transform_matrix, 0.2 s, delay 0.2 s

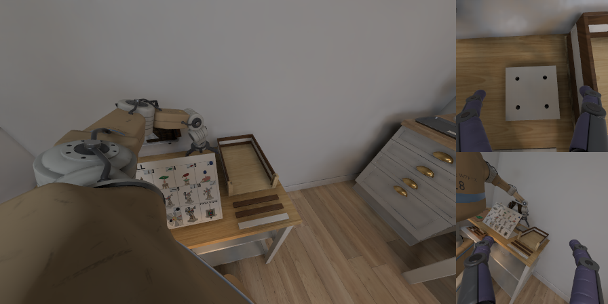R 383 -259 406, 5 100 -7, 96 -3 30, 126, tips 0 -74 146, 0 74 147. L 394 640 94, 22 36 -91, 86 -51 0, 126, tips 0 87 139, 0 -86 140. Base. Head 48 41. Camera 74 63 673, 50 56 -66, 74 -67 0
right matrix: -0.293 0.955 0.048 0.383 0.081 -0.025 0.996 -0.259 0.953 0.295 -0.070 0.406; gripper: 0.126; thumb: 0.000 -0.074 0.146; index: 0.000 0.074 0.147
left matrix: 0.461 0.860 0.220 0.394 0.779 -0.511 0.364 0.640 0.425 0.004 -0.905 0.094; gripper: 0.126; thumb: 0.000 0.087 0.139; index: 0.000 -0.086 0.140
base: 0.000 0.000 0.000
head: 0.837 0.715

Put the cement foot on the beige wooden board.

right matrix: -0.295 0.954 0.048 0.383 0.081 -0.025 0.996 -0.259 0.952 0.297 -0.070 0.406
left matrix: 0.461 0.860 0.218 0.394 0.779 -0.510 0.364 0.640 0.424 0.003 -0.906 0.076; index: 0.000 -0.086 0.139
base: 0.000 0.000 -0.001
